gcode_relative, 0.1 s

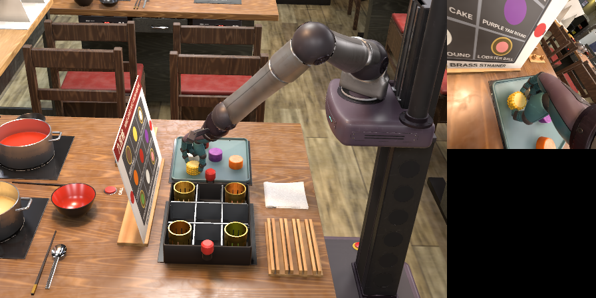R 547 68 39, 0 0 -100, 71 -71 0, 28, tips 15 17 124, 15 77 125, 7 44 74, -9 41 66, -21 39 59. Base. Camera 473 1589 1060, -1 -84 -54, -100 -1 3

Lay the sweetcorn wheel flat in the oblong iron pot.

G91 G1 X0.0 Y0.0 Z0.0 A0.0 B0.0 C0.0 S24.0
M100 (thumb) 1.0 1.6 0.1
M100 (index) 0.9 0.2 0.1
M100 (ring) 0.0 0.0 -2.1
M100 (little) -0.2 0.0 -1.0
